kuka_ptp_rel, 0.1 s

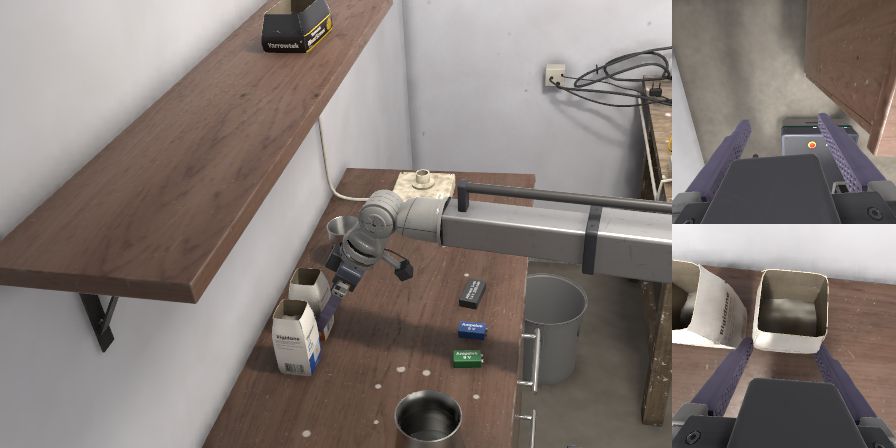R joints 7 174 184 4 -61 -8, 920 -262 891, 49 0 -87, 0 -100 0, 72. L joints 5 94 106 0 -90 0, 648 222 861, 0 0 -100, 8 -100 0, 80. Torso joints 610. Camera 553 648 1702, 29 -79 -54, -96 -27 -12

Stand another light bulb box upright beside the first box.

R: PTP_REL {A1 -0.02, A2 -10.1, A3 -10.2, A4 -0.01, A5 0.32, A6 0.00}
R: GRIP(80.0)
